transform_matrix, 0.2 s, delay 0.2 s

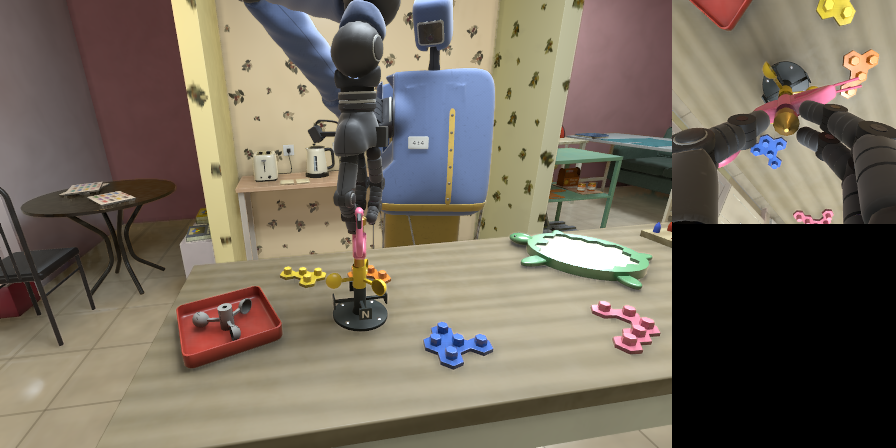R 775 -203 204, 1 0 -100, -96 28 -1, 29, tips 0 -27 177, 15 25 178, -15 25 178. Camera 1355 -154 403, -93 -14 -34, -14 99 -4
matrix: -0.281 -0.960 0.007 0.775 -0.960 0.281 -0.001 -0.203 -0.001 -0.007 -1.000 0.204; gripper: 0.029; thumb: 0.000 -0.027 0.177; index: 0.015 0.025 0.178; middle: -0.015 0.025 0.178

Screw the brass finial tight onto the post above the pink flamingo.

matrix: 0.528 -0.849 0.010 0.775 -0.849 -0.528 0.004 -0.200 0.002 -0.011 -1.000 0.205; thumb: 0.000 -0.026 0.177
